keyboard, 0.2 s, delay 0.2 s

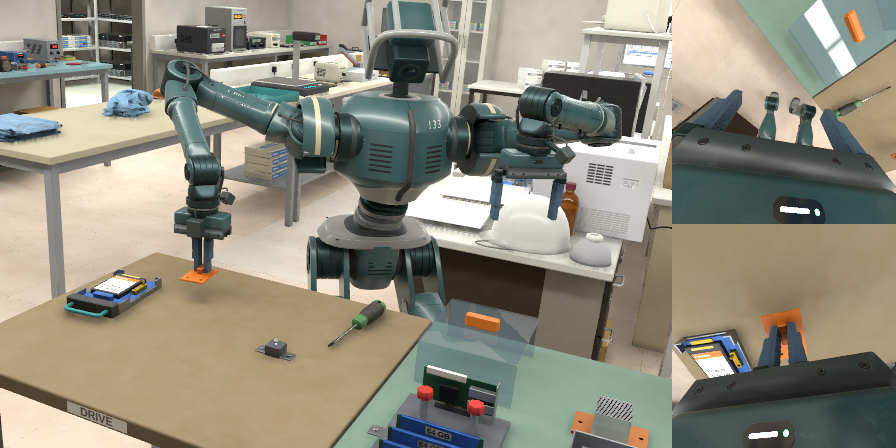R -248 575 1429, 0 100 -1, 96 -1 -27, 11. L 385 381 1315, 0 100 0, -98 0 -21, 110. Base. Camera 640, 2 31 95, 100 -6 0

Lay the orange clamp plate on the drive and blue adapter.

R> a35 s4 q18 x10
